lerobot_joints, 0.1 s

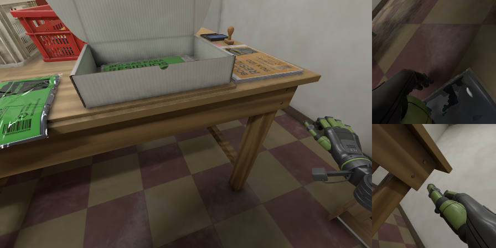R joints 46 79 -63 121 -18 -41 98, 545 -339 612, 74 0 -68, 68 0 74, 0, tips 64 96 80, 23 80 105, 4 84 111, -13 78 106, -31 68 91. L joints -29 25 -1 57 -55 10 80, 131 412 50, -8 1 -100, -100 -5 8, 96, tips 15 12 123, 21 -105 124, 4 -106 126, -13 -107 122, -28 -104 102. Torso joints 12. Base. Head 10 40. Camera 102 14 991, 76 13 -64, 17 -99 0
{"right_j1.pos": 45.9, "right_j2.pos": 79.1, "right_j3.pos": -62.8, "right_j4.pos": 120.6, "right_j5.pos": -18.0, "right_j6.pos": -40.7, "right_j7.pos": 98.5, "right_grip.pos": 0, "right_thumb_x.pos": 64.4, "right_thumb_y.pos": 95.7, "right_thumb_z.pos": 79.6, "right_index_x.pos": 22.8, "right_index_y.pos": 80.4, "right_index_z.pos": 105.2, "right_middle_x.pos": 4.4, "right_middle_y.pos": 84.1, "right_middle_z.pos": 111.1, "right_ring_x.pos": -13.1, "right_ring_y.pos": 77.8, "right_ring_z.pos": 105.9, "right_little_x.pos": -31.4, "right_little_y.pos": 68.2, "right_little_z.pos": 90.9, "left_j1.pos": -29.4, "left_j2.pos": 24.8, "left_j3.pos": -1.5, "left_j4.pos": 57.3, "left_j5.pos": -55.2, "left_j6.pos": 10.1, "left_j7.pos": 79.7, "left_grip.pos": 100, "left_thumb_x.pos": 15.2, "left_thumb_y.pos": 12.3, "left_thumb_z.pos": 123.0, "left_index_x.pos": 21.3, "left_index_y.pos": -105.3, "left_index_z.pos": 124.4, "left_middle_x.pos": 4.3, "left_middle_y.pos": -106.1, "left_middle_z.pos": 125.7, "left_ring_x.pos": -12.6, "left_ring_y.pos": -107.0, "left_ring_z.pos": 121.8, "left_little_x.pos": -28.4, "left_little_y.pos": -104.2, "left_little_z.pos": 102.3, "t1.pos": 11.5, "forward.pos": 0.0, "left.pos": 0.0, "turn_left.pos": 0.0, "pan.pos": 9.9, "tilt.pos": 40.0}

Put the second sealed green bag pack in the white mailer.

{"right_j1.pos": 45.9, "right_j2.pos": 79.1, "right_j3.pos": -62.8, "right_j4.pos": 120.6, "right_j5.pos": -18.1, "right_j6.pos": -40.7, "right_j7.pos": 98.5, "right_grip.pos": 0, "right_thumb_x.pos": 64.3, "right_thumb_y.pos": 95.6, "right_thumb_z.pos": 79.3, "right_index_x.pos": 22.8, "right_index_y.pos": 80.3, "right_index_z.pos": 105.2, "right_middle_x.pos": 4.4, "right_middle_y.pos": 84.2, "right_middle_z.pos": 111.2, "right_ring_x.pos": -13.0, "right_ring_y.pos": 77.8, "right_ring_z.pos": 106.0, "right_little_x.pos": -31.5, "right_little_y.pos": 68.1, "right_little_z.pos": 90.9, "left_j1.pos": -28.9, "left_j2.pos": 24.3, "left_j3.pos": -0.8, "left_j4.pos": 56.4, "left_j5.pos": -55.2, "left_j6.pos": 10.6, "left_j7.pos": 78.8, "left_grip.pos": 100, "left_thumb_x.pos": 15.2, "left_thumb_y.pos": 12.4, "left_thumb_z.pos": 122.7, "left_index_x.pos": 20.8, "left_index_y.pos": -105.6, "left_index_z.pos": 123.8, "left_middle_x.pos": 4.4, "left_middle_y.pos": -106.1, "left_middle_z.pos": 125.7, "left_ring_x.pos": -12.7, "left_ring_y.pos": -106.5, "left_ring_z.pos": 121.5, "left_little_x.pos": -28.2, "left_little_y.pos": -104.1, "left_little_z.pos": 102.5, "t1.pos": 11.5, "forward.pos": -0.1, "left.pos": 0.1, "turn_left.pos": 0.0, "pan.pos": 9.9, "tilt.pos": 40.0}
